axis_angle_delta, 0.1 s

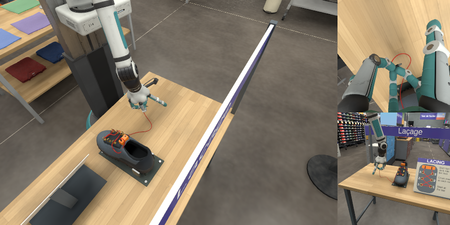R 545 -105 114, 5 19 -98, 31 -94 -17, 2, tips 0 -8 134, 101 -33 139, 6 8 135, -6 6 134, -101 -33 139. Base. Camera 1028 -482 849, -39 46 -80, 76 65 0

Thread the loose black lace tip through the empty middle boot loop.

position: -0.9 -2.1 1.1; rotation: 0.18 0.08 -0.98 17.3; gripper: 0.0; thumb: 0.0 0.5 -0.3; index: 0.0 0.0 0.0; middle: -0.4 -0.5 -0.4; ring: 0.4 -0.4 -0.4; little: 0.0 0.0 0.0
base: 0.0 0.0 0.0
